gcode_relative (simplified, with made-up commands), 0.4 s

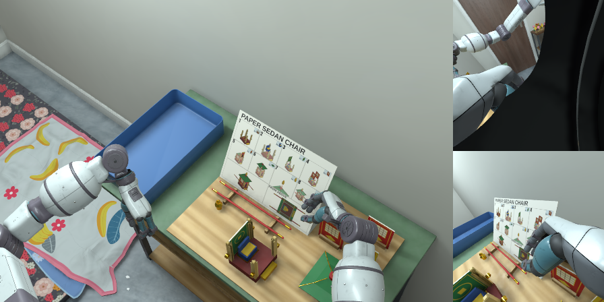R 902 -21 197, -25 64 -73, 93 37 0, 20, tips 22 37 153, 30 78 155, 6 78 154. L 532 399 215, -21 -1 -98, 13 99 -4, 40, tips 22 -28 153, 30 -88 154, 6 -88 155. Base. Camera 97 -447 1761, 44 41 -80, 60 -80 -8

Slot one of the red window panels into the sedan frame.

T1 G91 G1 X21.9 Y-58.5 Z-7.7 A-0.3 B0.0 C-15.2 S20.3
